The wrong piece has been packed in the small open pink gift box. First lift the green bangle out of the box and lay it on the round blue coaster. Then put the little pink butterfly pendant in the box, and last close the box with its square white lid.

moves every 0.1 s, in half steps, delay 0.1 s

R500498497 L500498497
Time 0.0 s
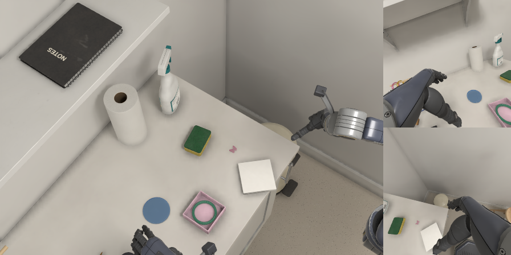C560 R562810423439579506558539571096t515488623i521606624m504606625r487607622l472604602e651784394 L462816342494588547581532451096t515512623i521394624m504394625r487393622l472396602e486843258

Rm500498500
Ri498500500m500481499r500489501l500498501
Ri496500500m500456485r500458494l502476507
Ri495500500m502444462r502436467l506446496
Rm502457456r503448447l507438468
Ri498500500m502481467r502476454l504461454
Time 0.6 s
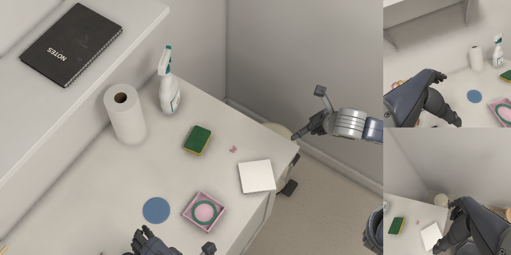C560 R562810423439579506558540571077t515488623i517605624m505554601r488552604l476565606e651784394 L462816342494588547581532451096t515512623i521394624m504394625r487393622l472396602e486843258

Rr501496475l502487462
Rm500499494r500500493l500501484
Rt500501500i499499500m500500496r500500496l501500495
R491504492503496498500t500509501i499491501l501500497
R473512485507492492500t500512501i500489501r500500499
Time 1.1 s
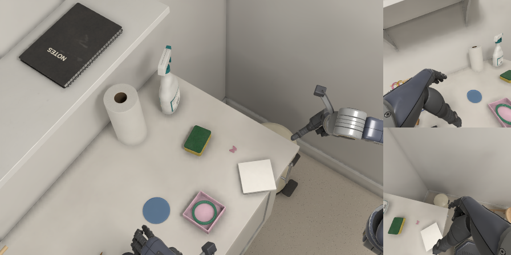C560 R562810423439579506558539572070t515489623i515604624m506544576r490540567l479539561e651784394 L462816342494588547581532451096t515512623i521394624m504394625r487393622l472396602e486843258

R453522478510488487500t500515501i500485501l500500499 L500500497
R438530472515484483500t500513500i500487500
R430536468517480482500t500513500i500487500e421470541
R426536466517478479500t500514500i500488500e407476544
R428536465517478479500t500513500i500488500e395498543
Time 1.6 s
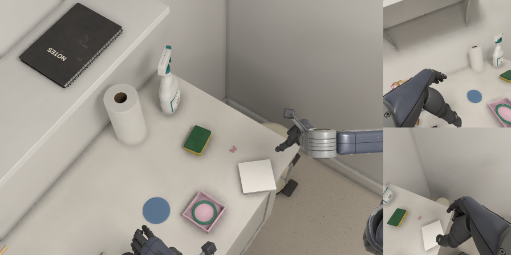C560 R547818417450586507550522584039t515509624i515583625m506544575r490540566l479539560e637779402 L462816342494588547581532451096t515512623i521394624m504394625r487393622l472396602e486843258

R428536465517478479500t500511500i500488500e388514538
R426538466517478479500t500509500i500488500e382514528
R426538466518480481500t500508500i500495500
R428538465518480481500t500507500i500495500
R426538463517478479500t500503500i500497500
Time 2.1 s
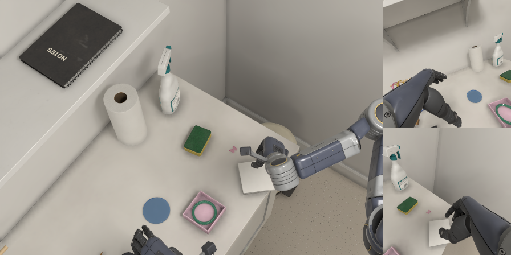C560 R527829408466593514534498594016t515525624i515568625m506544575r490540566l479539560e606780411 L462816342494588547581532451096t515512623i521394624m504394625r487393622l472396602e486843258

R428538465517478479500t500499500i500499500
R428542465517478479500t500509497i501489497m500500498r500500499l500500499e392504477
R428546465518478481500t500501500i500499500m500500499r500501500l501500500e397508471
R429550467518478481500t501510498i501490498m500500499r500500499l501500499e403516466
R430558468515478481500t501516495i502485495m500500497r500500497l501500497e408524460
